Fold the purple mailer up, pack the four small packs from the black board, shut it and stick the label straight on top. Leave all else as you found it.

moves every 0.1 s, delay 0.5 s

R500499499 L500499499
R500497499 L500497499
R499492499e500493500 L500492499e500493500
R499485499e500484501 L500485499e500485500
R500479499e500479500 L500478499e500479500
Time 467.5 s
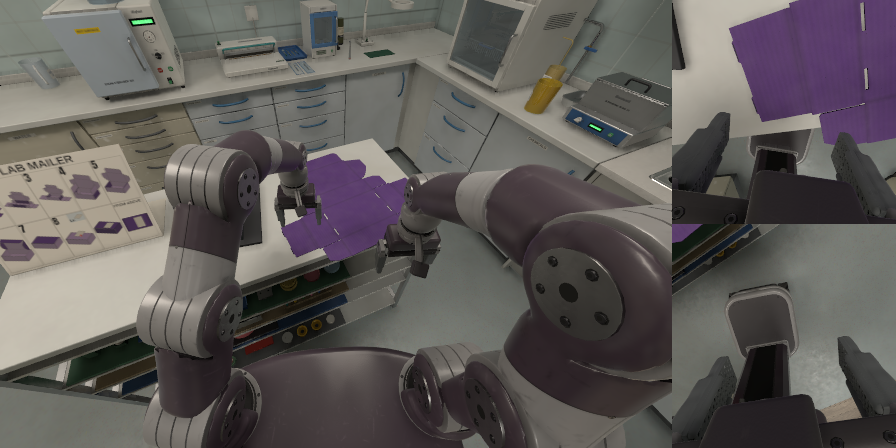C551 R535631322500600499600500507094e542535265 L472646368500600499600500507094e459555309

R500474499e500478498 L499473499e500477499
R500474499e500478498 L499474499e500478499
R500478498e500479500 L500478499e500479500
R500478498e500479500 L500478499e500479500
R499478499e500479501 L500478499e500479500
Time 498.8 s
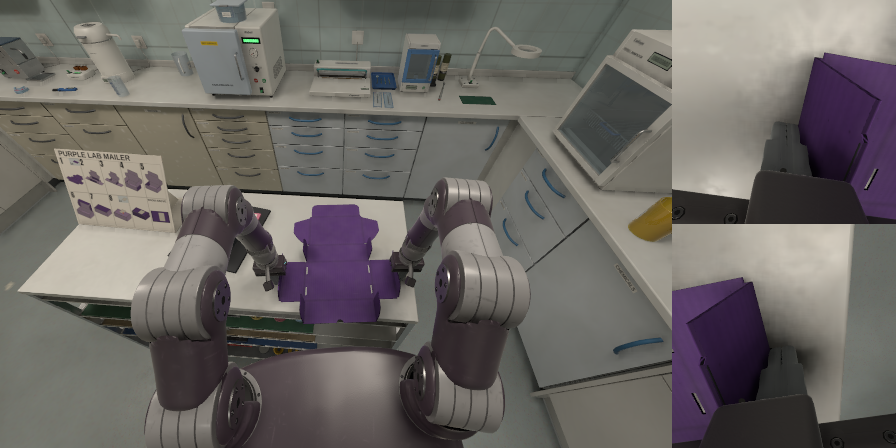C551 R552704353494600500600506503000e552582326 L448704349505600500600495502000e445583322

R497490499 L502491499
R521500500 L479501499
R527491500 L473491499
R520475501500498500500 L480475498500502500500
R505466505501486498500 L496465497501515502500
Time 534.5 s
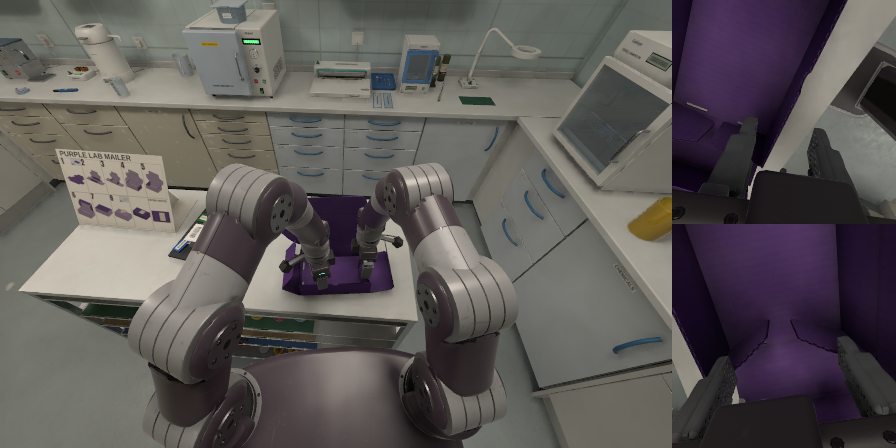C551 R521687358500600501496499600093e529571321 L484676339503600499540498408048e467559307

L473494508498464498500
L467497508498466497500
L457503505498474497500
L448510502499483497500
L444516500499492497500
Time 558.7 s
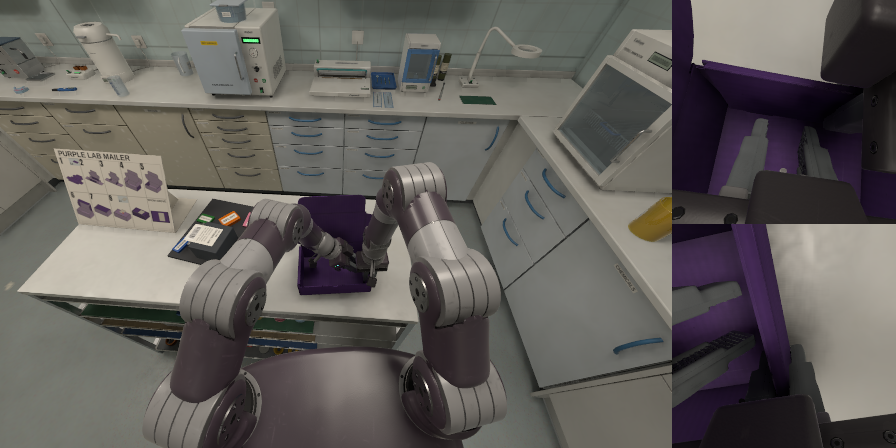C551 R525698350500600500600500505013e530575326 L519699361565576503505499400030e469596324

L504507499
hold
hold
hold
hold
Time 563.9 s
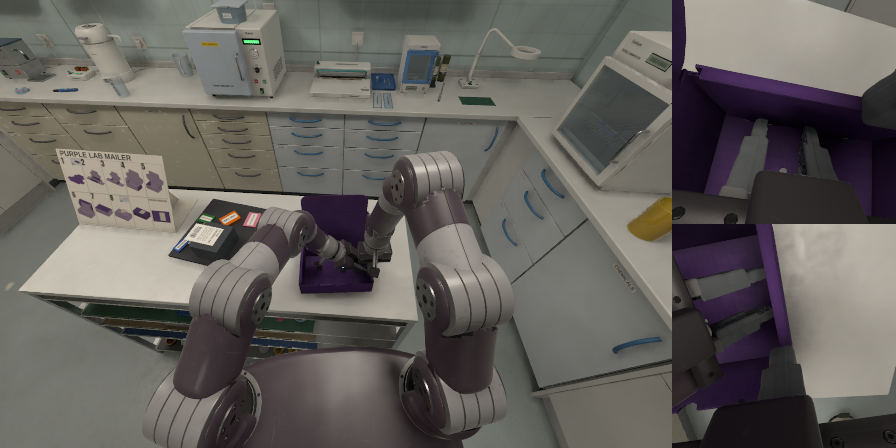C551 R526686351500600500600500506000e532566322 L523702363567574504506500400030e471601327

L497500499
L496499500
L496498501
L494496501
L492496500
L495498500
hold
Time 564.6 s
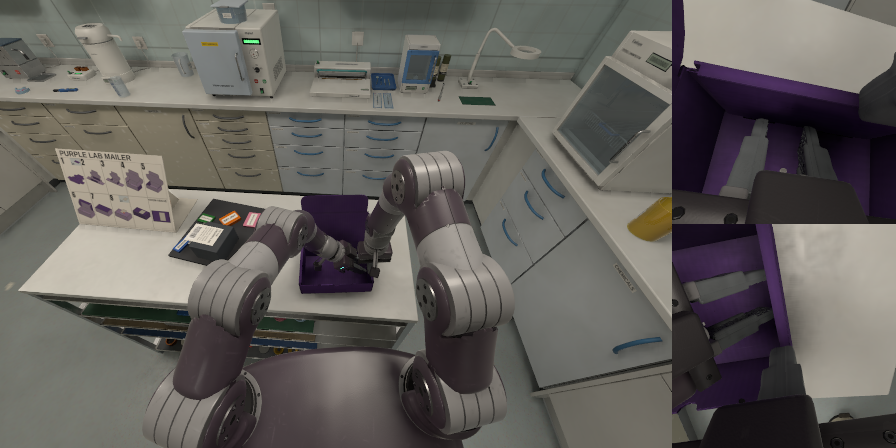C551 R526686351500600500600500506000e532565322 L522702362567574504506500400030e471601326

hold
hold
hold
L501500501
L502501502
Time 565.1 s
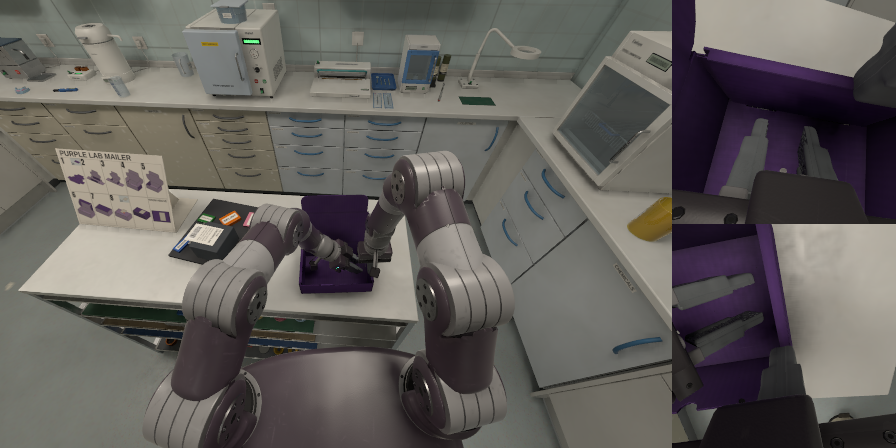C551 R526686351500600500600500506000e532565322 L519701362567574504506500400030e469599326

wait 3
R504491498 L494481500500500503500
R509471497 L485462500500500508500
R519459493 L475457498499500514500
R529461486 L467463494499501519500
R536465485 L459470494499500522500
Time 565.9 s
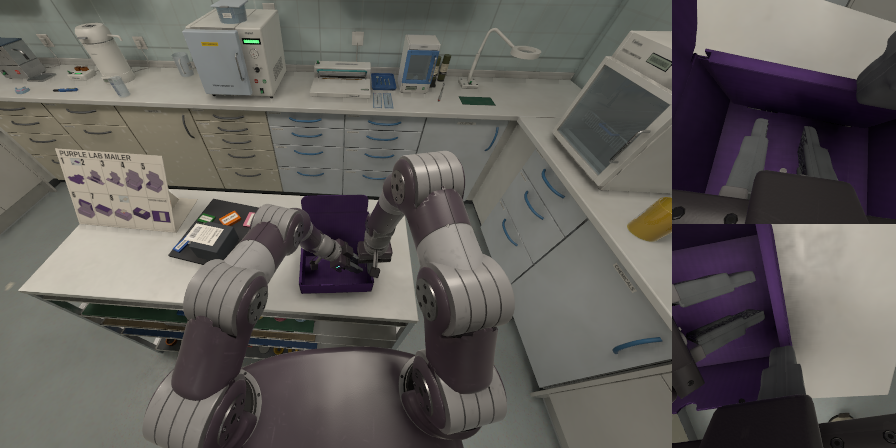C551 R526686351500600500600500506000e532565322 L519701363567574504506500400030e469599326

R536471487 L453476494498500523500
R523483492 L451481492498500521500
R508494497 L451484489499500517500
L451487485499500512500
R499499499 L451489481499500509500
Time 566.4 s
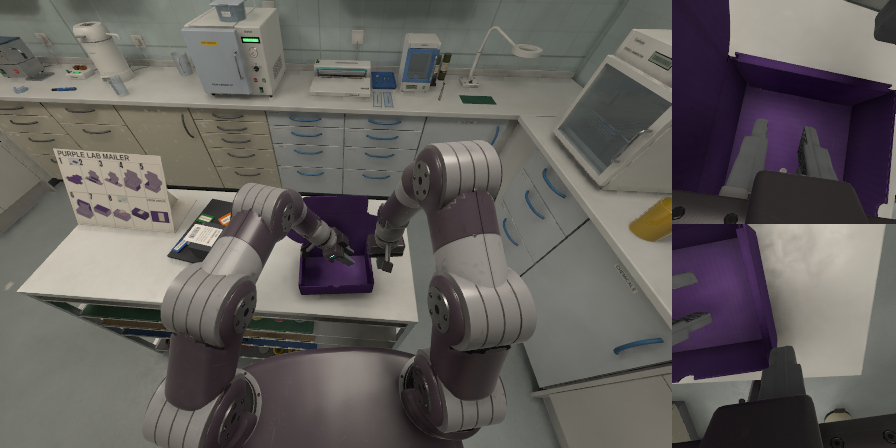C551 R536670347500600500600500506000e540552308 L507683361548587503505501400030e466575319

L452489479499500508500
L453489479499500507500
L453489479499500507500
L453490480499500507500
L453490480499500507500
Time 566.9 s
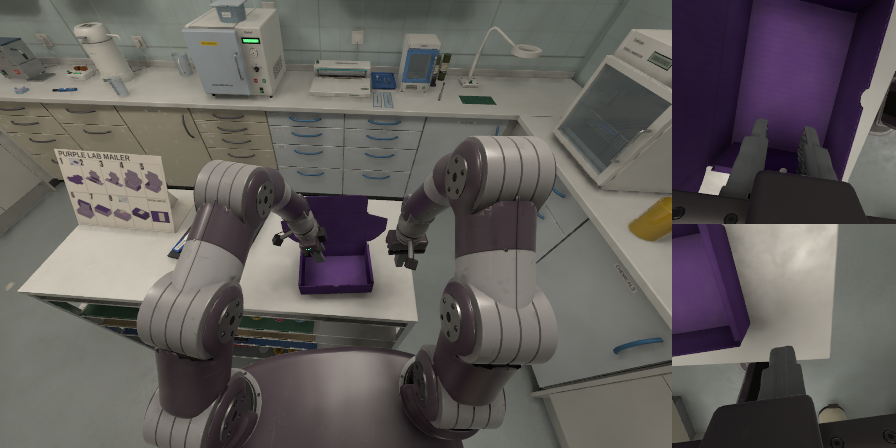C551 R543664344500600499600500506000e543549305 L483675356522597502506500400030e460564313

L453489479499500507500
L453489479499500507500
Re500500500 L456490481499500507500e485488489
L473493488499500505500
L491498495
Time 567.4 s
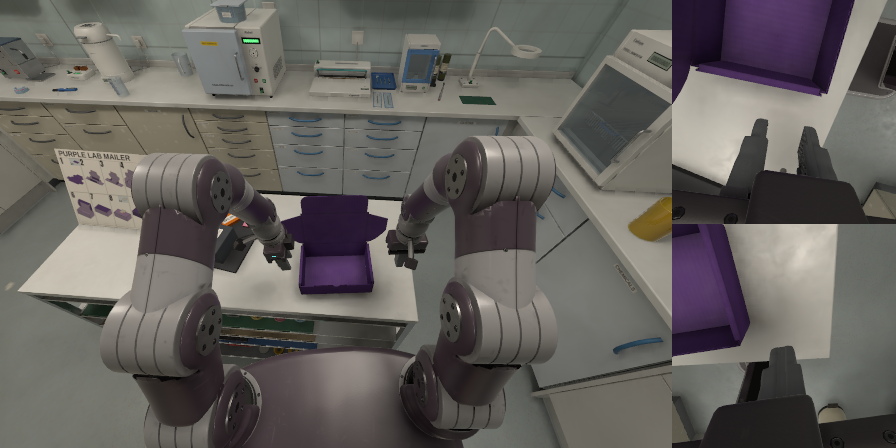C551 R543664344500600499600500506000e543549305 L458669346511599501506500400030e450555305

hold
hold
hold
hold
L499499498
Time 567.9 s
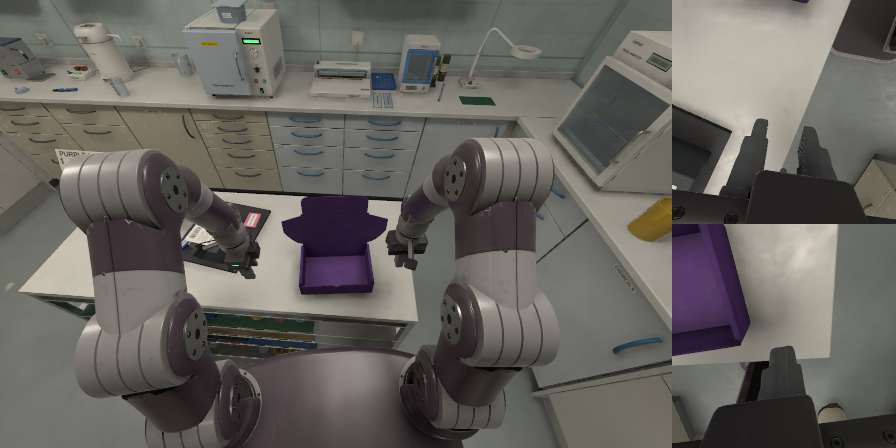C551 R544664344500600499600500505000e543550305 L437665338501600500505500400030e442549299

R499499498 L499498497
hold
L500499498
hold
hold
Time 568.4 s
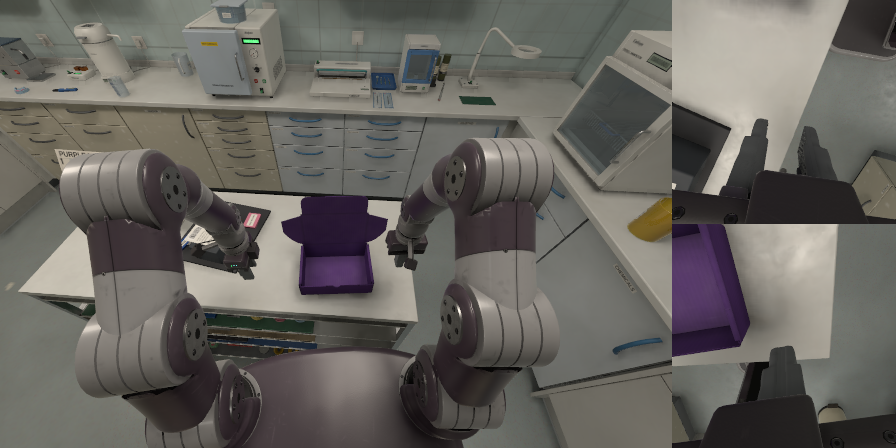C551 R544665344500600499600500506000e543549305 L437665337500600500505500400030e442549298

B500501499
B501507494
B503520485
B505534474
B507545465
B508553458
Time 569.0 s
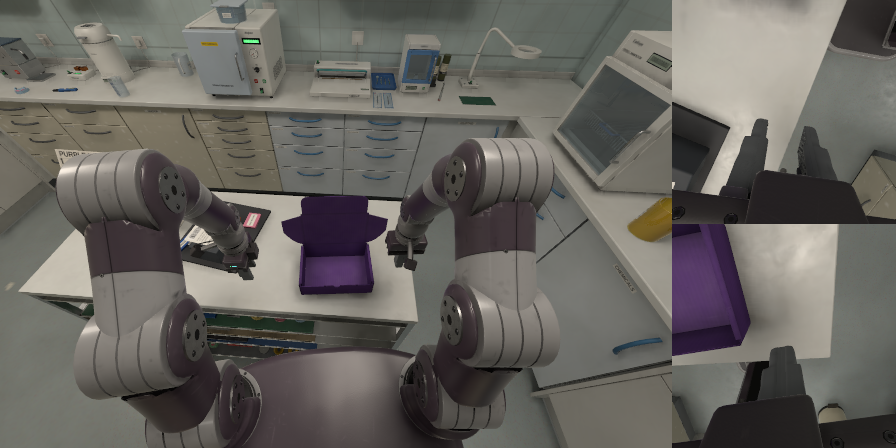C551 R543664344500600499600500505000e543549305 L436664337500600500506500400030e442549298

B510559453
B510560452
R502500500 B510557454
B508551459
L502499499 B507543466
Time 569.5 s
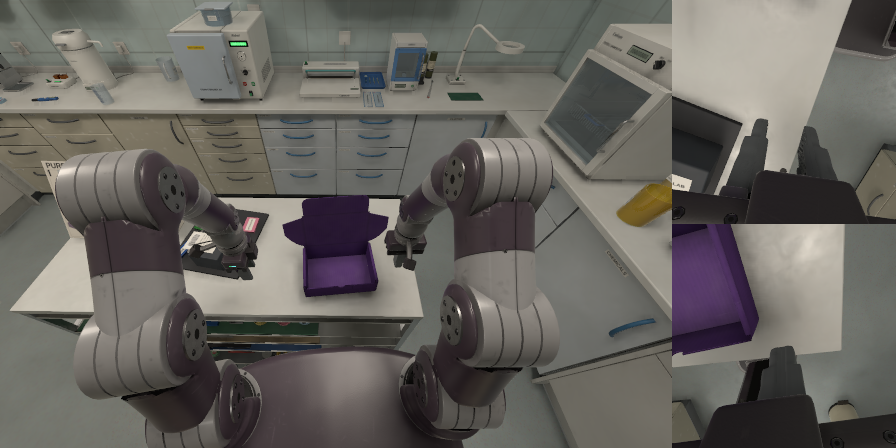C551 R542665344500600499600500505000e541549305 L435664337500600500506500400030e439549298

B505531476
B502517487
hold
hold
hold
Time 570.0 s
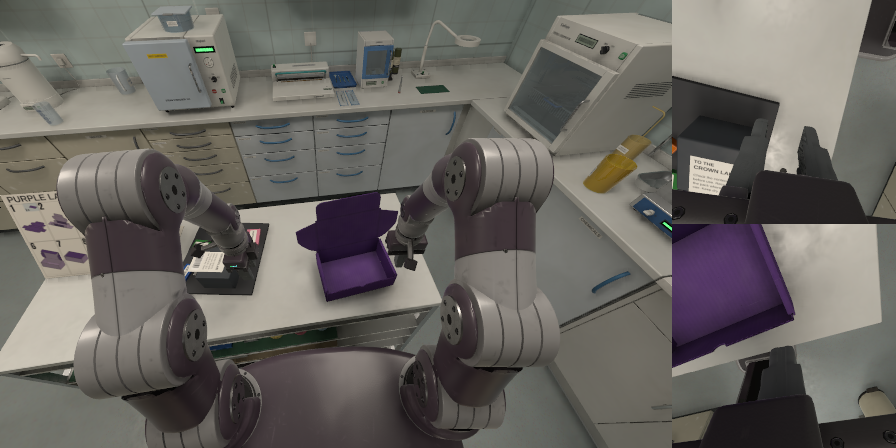C551 R544664344500600499600500506000e544549305 L437665337501600500505500400030e443549298

hold
hold
hold
hold
hold
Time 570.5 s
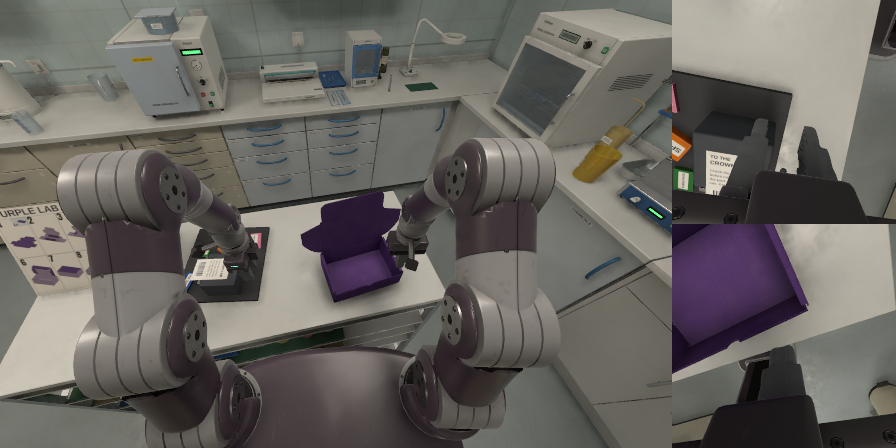C551 R544664344500600500600500505000e544549305 L437664337500600500505500400030e442549298

hold
hold
R512499506500494500500 L485504513501491499540
R523498513500489500500 L471509526502482498540
R528498516500487500500 L466511532502479497540
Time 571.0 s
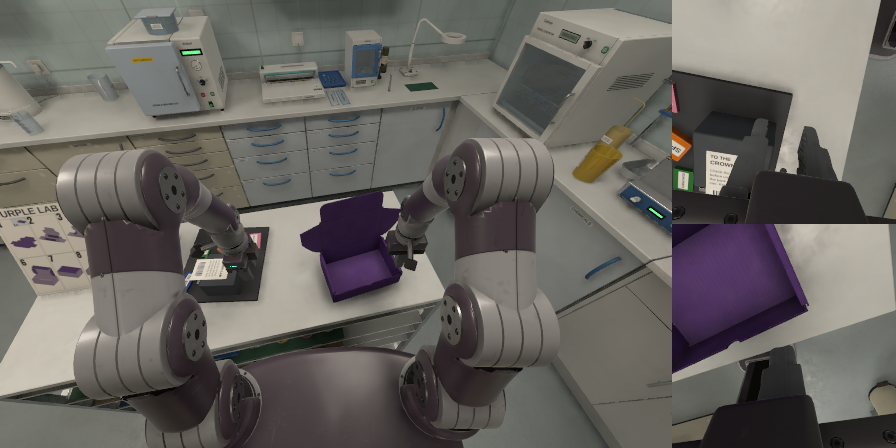C551 R544664344500600499600500505000e543549305 L436664337500600500506500400030e442549298

R529499516500486499500 L466510532502478497500
R529499515500486499500 L466509531502478498500
R529497514501486499500 L466509530502478498500
R529497514501487500500 L466509530503478498500
R528498515501487500500 L466510531503478498500
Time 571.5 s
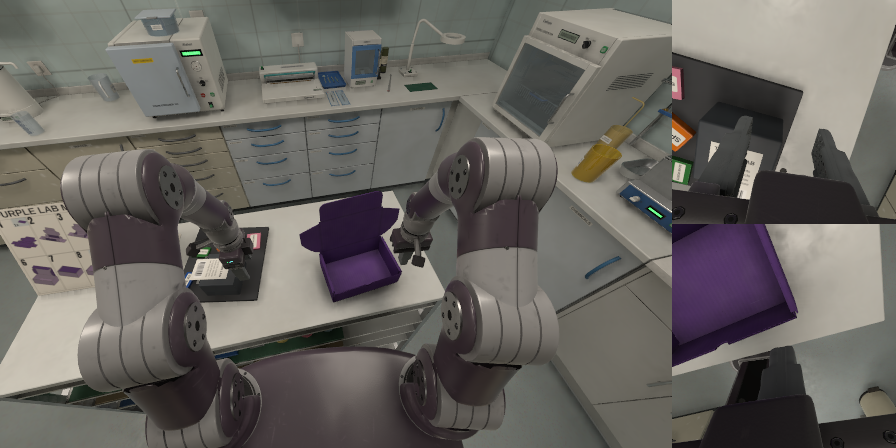C551 R548664347500600499599500514000e546550307 L430666343502600501518501402070e438552302

R528499516501486499500 L466510532503478498500
R529499516500486499500 L466510532503479498500
R529498515500487499500 L466510532503479498500
R527498514501488499500 L468509529502480498500
R516499507501492499500 L480505517502487499500
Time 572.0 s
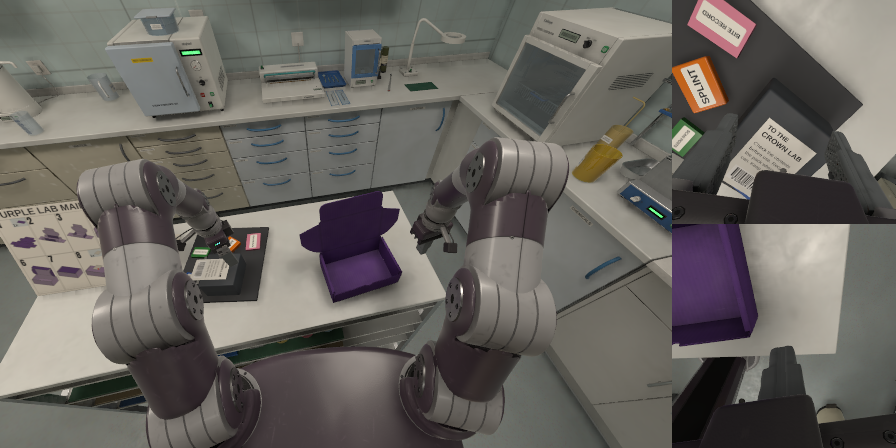C551 R565664357499600500591501540000e555555312 L410673361506600506559501420081e424567313

R505499501 L492501505
R501498499
hold
hold
hold
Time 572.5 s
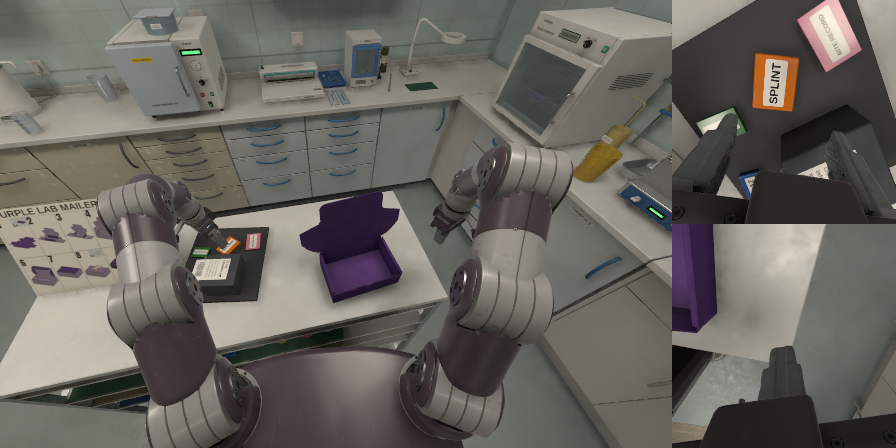C551 R580663365500600500579501561000e562560315 L393679377508599510585499447081e414582319

R500500500 L501500501
R500500500 L501499501
hold
hold
hold
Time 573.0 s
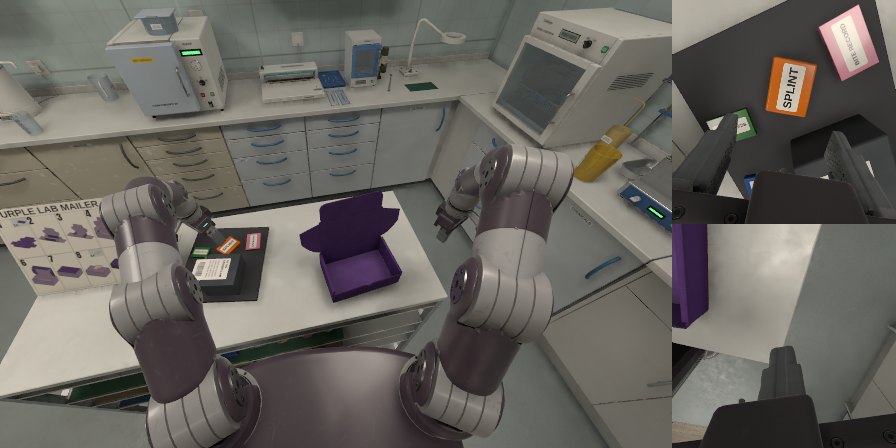C551 R580663365500600500578500562000e562560316 L392679378507599512586500449081e414582320

L507517506500499500504
L513535511
L511544510
L506544507500500500497
L503534504
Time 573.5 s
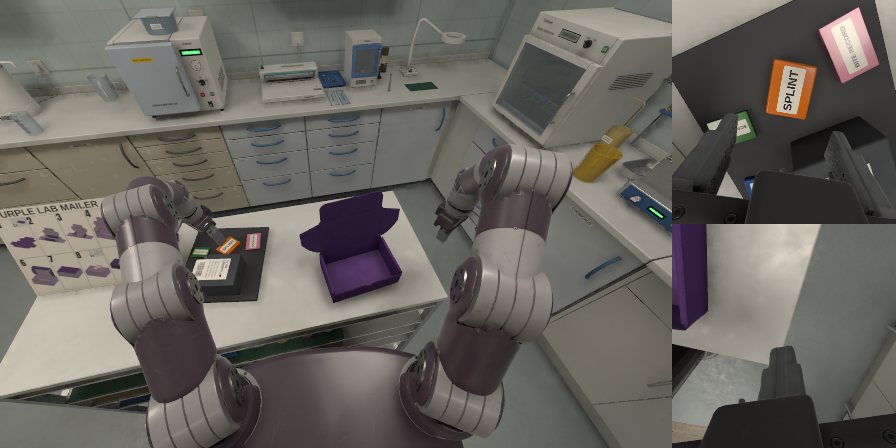C551 R580663365500600500578500562000e562560316 L393679379507599512586500449081e414583320

L501520501
L500508499
L501502499501500501500
hold
L500499499
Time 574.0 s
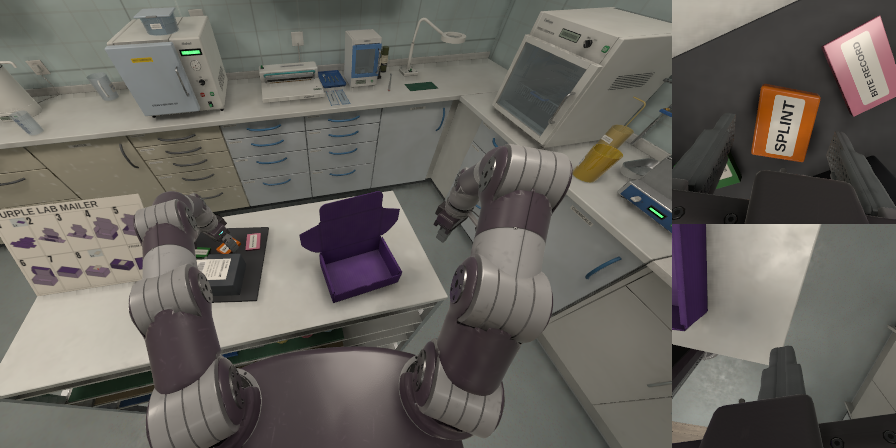C551 R580663365500600500578500562000e562560315 L397699383507599511586499449085e415600325

hold
hold
hold
hold
hold
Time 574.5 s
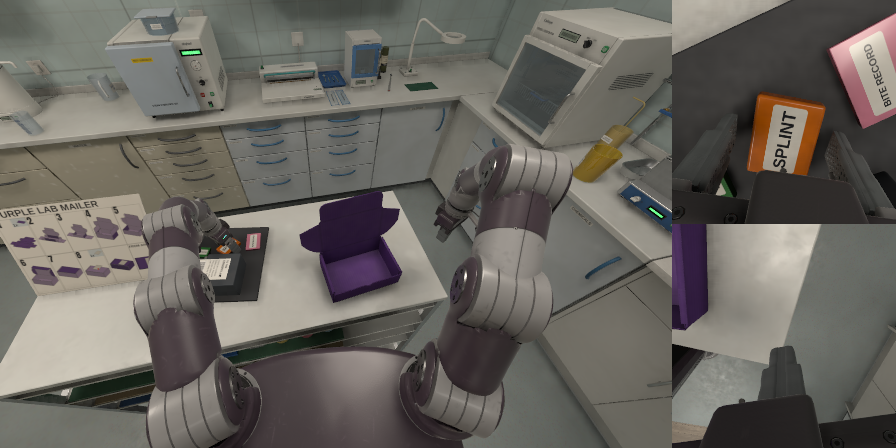C551 R580663365500600500578500562000e562560316 L397702384507599512586500449082e415602326

L500499498
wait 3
L500499499500500500460
L500499499500500500460
L501499499500500500460
L501499498500500500490
L500499498500500500490
L500499499500500500490
L500496499
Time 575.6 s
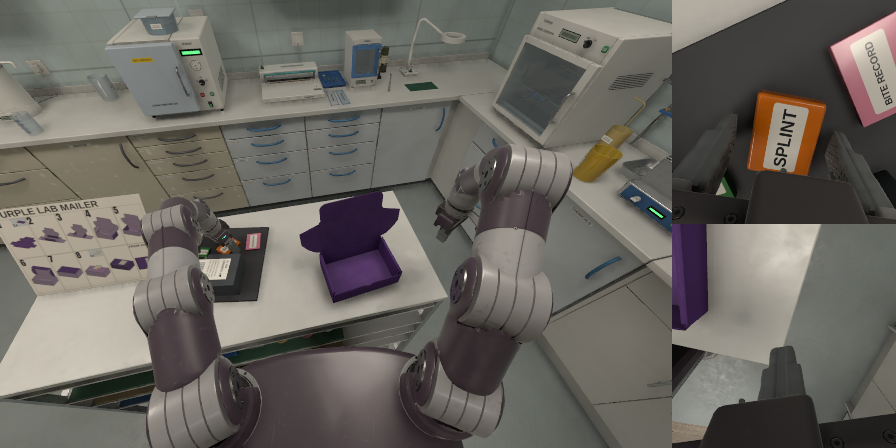C551 R580663365500600500578500562000e562560316 L397702383507599512586500449074e415602326

L500493498
L499483497
L498469495
L499468494
L500483496
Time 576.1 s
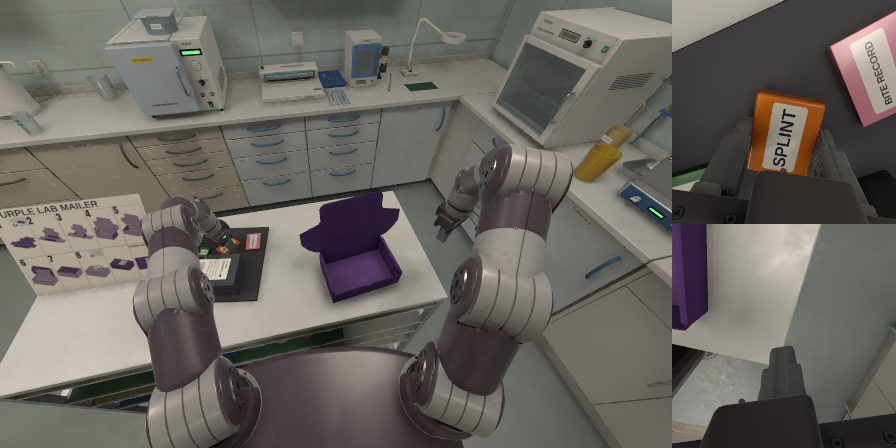C551 R580663365500600500578500562000e562560316 L397701383507599512586500449055e415601326

hold
hold
hold
hold
L503478494
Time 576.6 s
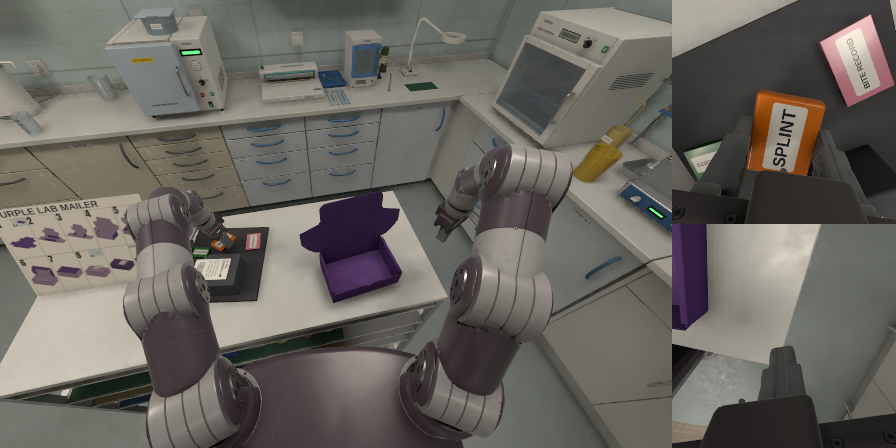C551 R580663365500600500578500562000e562560316 L396690382506599512586501449055e416592324

L508460489501502500500
L524464484500505500500
L540480480499507499500
L547490479499508499500
L549494479499509500500
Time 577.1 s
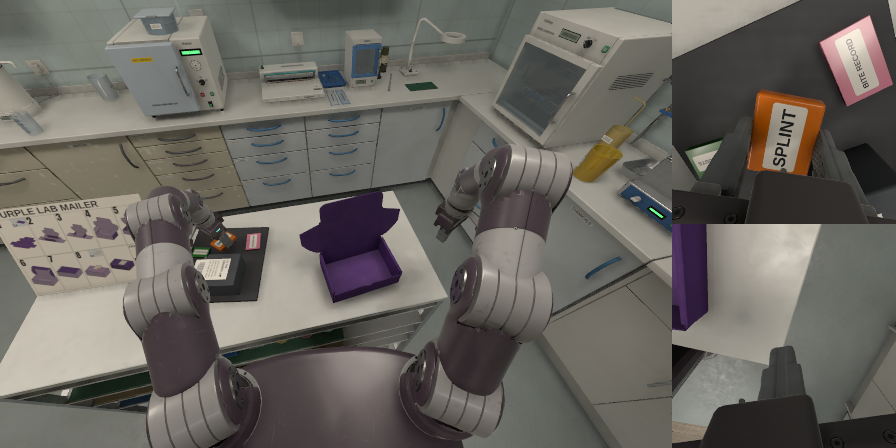C551 R580663365500600500578500562000e562560315 L397687381506599512586500449055e416589322

L549495479499509500500
L549495479500509499500
L549495479500508499500
L550495478500509499500
L550496478499509499500
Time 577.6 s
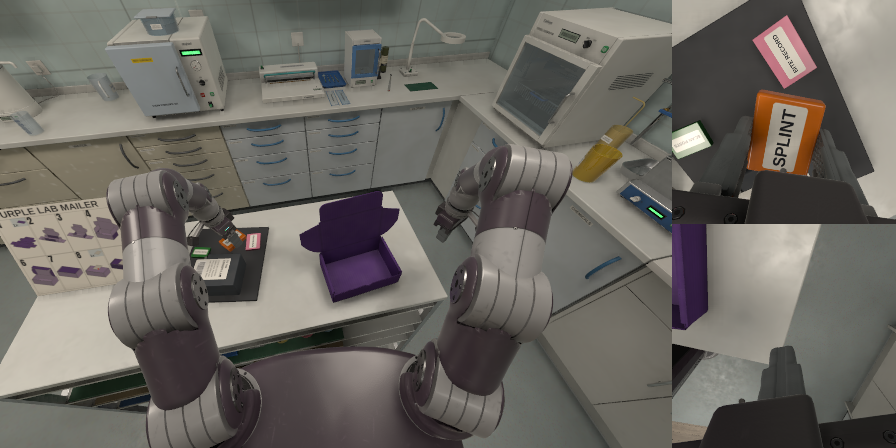C551 R580663365500600500578500562000e562560316 L413677373508599512580501440055e424573318

L549497479499509499500
L549498479500509499500
R499499499 L549498478500509499500
L549498479500508499500
L549499479500508499500
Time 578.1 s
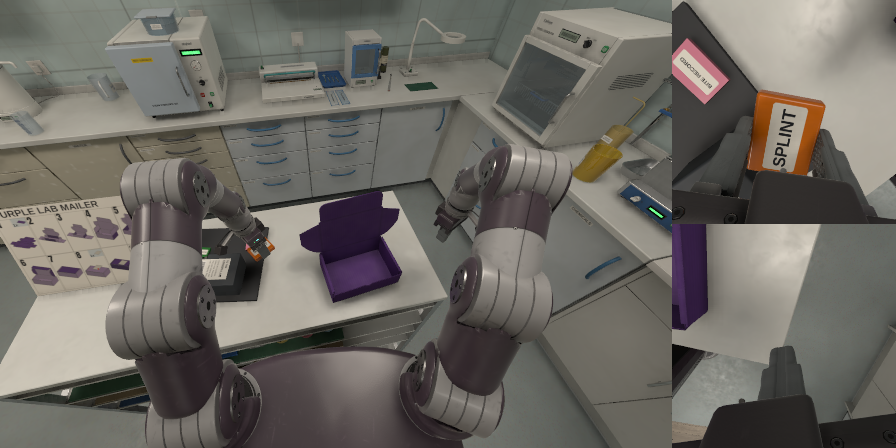C551 R580663365500600500578500562000e562560316 L440675362509599510570501428055e438563313

L550499480499509499500
L550499484499510499500
L550503493500510499500
L550507503500511499500
L548511512500511499500
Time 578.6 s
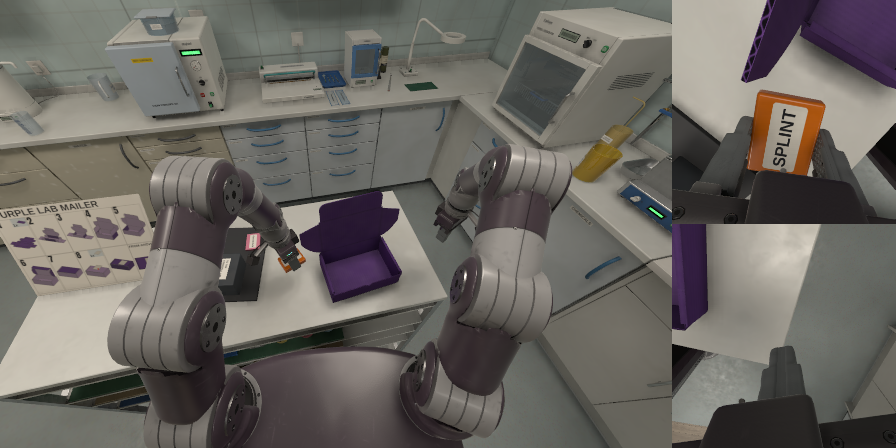C551 R580663366500600500578500562000e562560316 L468674350510599508556501417055e456558308

L545516516500510499500
L535527515501508498500
L525539511501505498500
L516546506501503499500
L509547503
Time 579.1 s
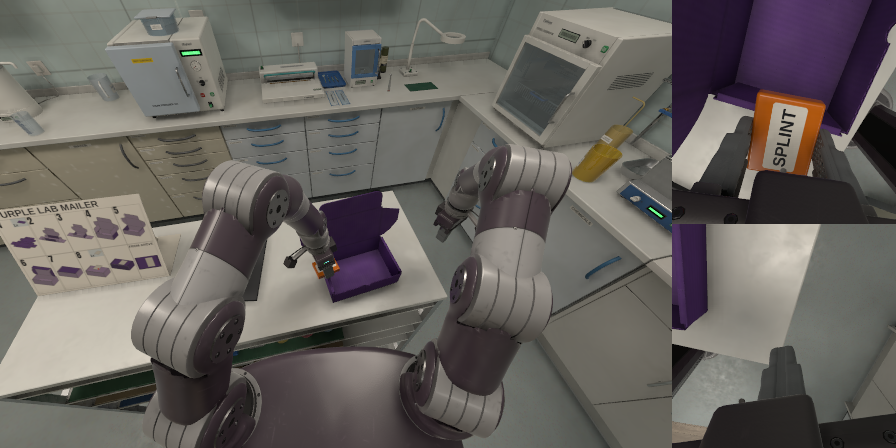C551 R580663366500600500578500562000e562560316 L495677348511599505540500408055e471563309

L505535501
L502520500
L500508499
L500502499
hold
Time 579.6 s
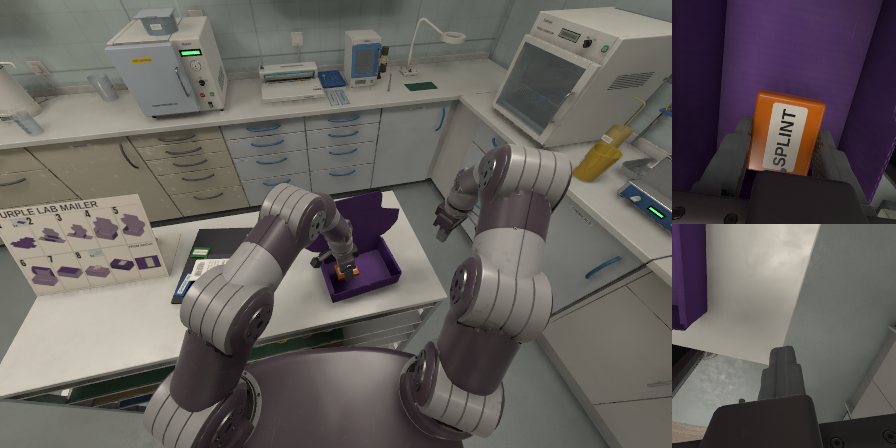C551 R580663365500600500578500562000e561560316 L507698354512599503531499405055e481583318

hold
L499500499500500499517
hold
hold
hold
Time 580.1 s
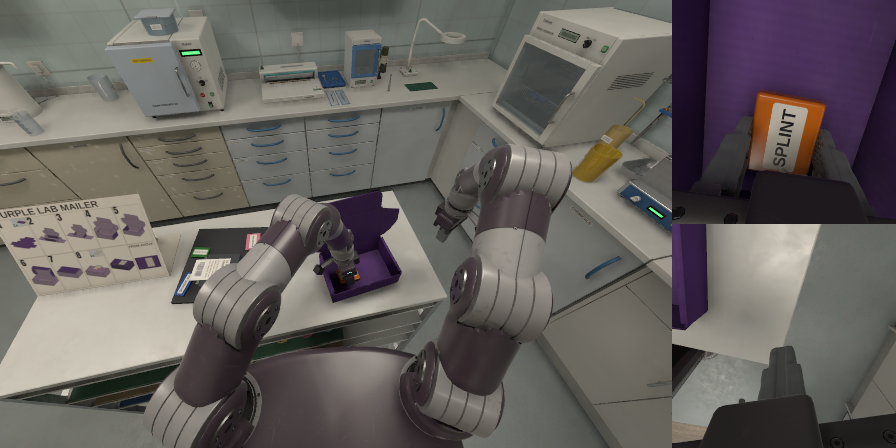C551 R580663366500600500578500562000e562560316 L508704354512599504531500405055e482587319

L499496498
L497479498
L494460497
L490451495500499500500
L486452493500497501500
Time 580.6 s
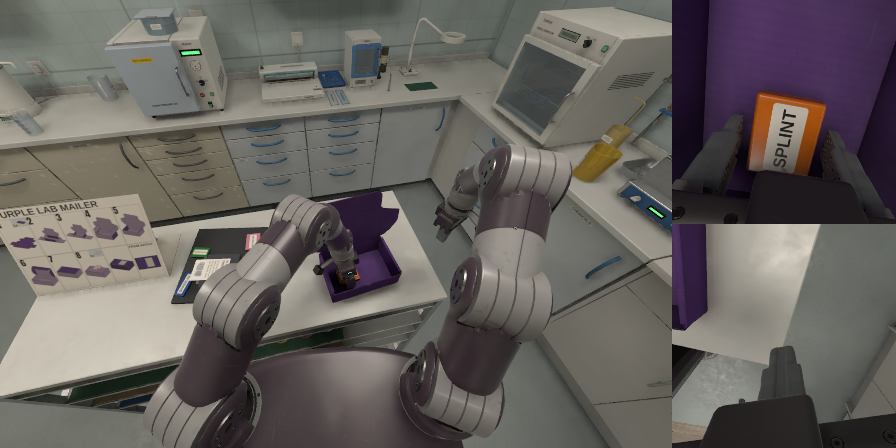C551 R580663365500600500578500562000e561560316 L508704354513599504531500405072e482588319

L477460489499491501500
Re500502501 L466469485499485500500e480466487
L458479483499482500500
L454486485499479500500
L452492494500478500500
